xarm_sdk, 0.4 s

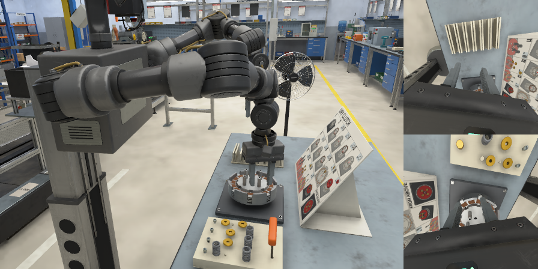R 538 -83 130, -1 0 -100, -96 -29 1, 43. L 520 277 222, 0 0 -100, 90 -43 0, 46. Base. Camera 493 -869 575, -15 92 -36, 99 15 -2
right.set_servo_cartesian([538.1, -82.5, 129.7, 179.4, 0.0, -73.2])
right.set_gripper_position(333)
left.set_servo_cartesian([520.1, 277.0, 222.0, -180.0, 0.0, 64.5])
left.set_gripper_position(352)
base.move(0.0, 0.0, 0.0)

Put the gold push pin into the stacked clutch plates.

right.set_servo_cartesian([564.6, -185.3, 98.8, 179.9, -0.1, -73.1])
right.set_gripper_position(236)
left.set_servo_cartesian([519.8, 277.2, 222.1, -180.0, 0.0, 64.5])
